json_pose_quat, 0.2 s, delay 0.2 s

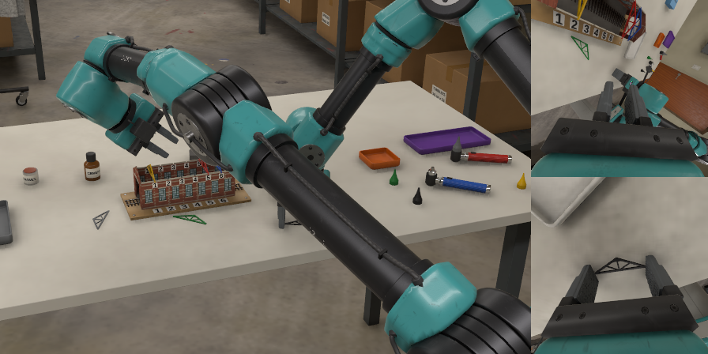R 614 -133 12, 0 0 -100, -75 -67 0, 75. L 795 67 178, -17 -72 -67, -9 -67 74, 22. Camera -307 872 784, 64 -62 -45, -69 -72 1
{"right": {"position": [0.614, -0.133, 0.012], "rotation": [0.001, -0.913, 0.409, 0.002], "gripper": 0.075}, "left": {"position": [0.795, 0.067, 0.178], "rotation": [0.402, 0.910, -0.078, -0.060], "gripper": 0.022}}

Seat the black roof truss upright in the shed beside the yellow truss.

{"right": {"position": [0.626, -0.124, 0.048], "rotation": [0.018, -0.938, 0.345, 0.010], "gripper": 0.071}}
